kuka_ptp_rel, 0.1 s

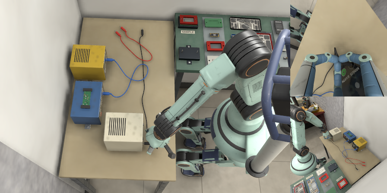R joints -31 6 132 -21 26 37, 312 181 841, 16 3 -99, 97 21 16, 2, tips 0 -9 132, 9 4 133, -9 2 132. Torso joints 163. Base. Camera 324 506 1995, 4 -42 -91, -99 -15 3

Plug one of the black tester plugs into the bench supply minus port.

PTP_REL {A1 -0.49, A2 -0.19, A3 1.01, A4 -5.75, A5 -1.94, A6 6.93}
GRIP(0.6)
